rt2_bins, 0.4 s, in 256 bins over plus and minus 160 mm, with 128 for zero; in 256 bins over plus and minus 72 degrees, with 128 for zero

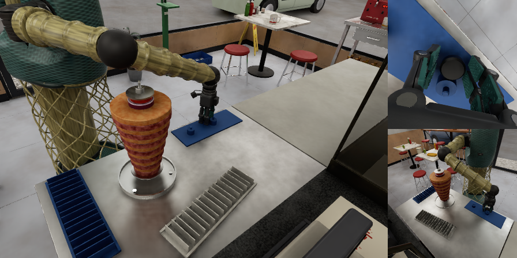R 737 106 30, -1 0 -100, 1 100 0, 52. Camera 1090 -872 744, -31 73 -60, 90 42 5

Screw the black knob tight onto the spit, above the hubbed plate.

0 128 128 128 128 128 128 255
